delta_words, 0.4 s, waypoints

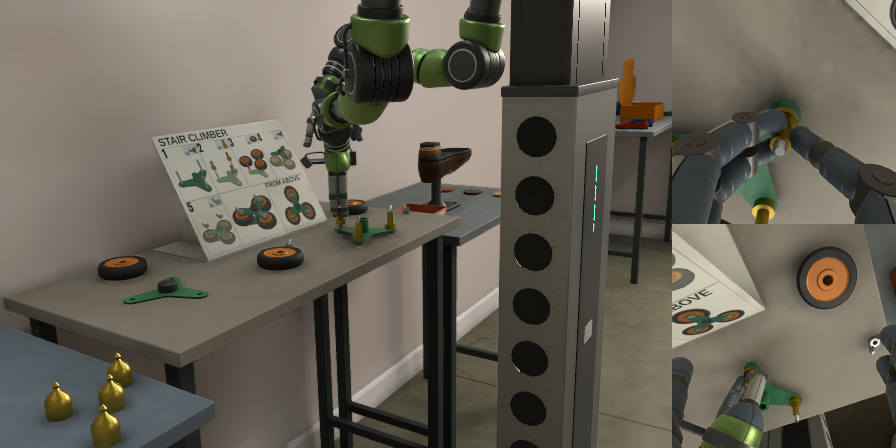R -16 193 1658, 0 100 0, 81 0 59, 126, tips 0 -75 146, 12 74 147, -12 74 147. L -4 342 1517, 0 100 -5, 8 5 100, 2, tips 0 12 145, 12 -7 147, -12 -8 147. Base. Camera 398, -1 24 97, 100 4 0

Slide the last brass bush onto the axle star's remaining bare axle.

R right 0 tipaway 0 L right 1 down 11 tipaway 0 close 2t500496498i500503499m500503499 B500500500
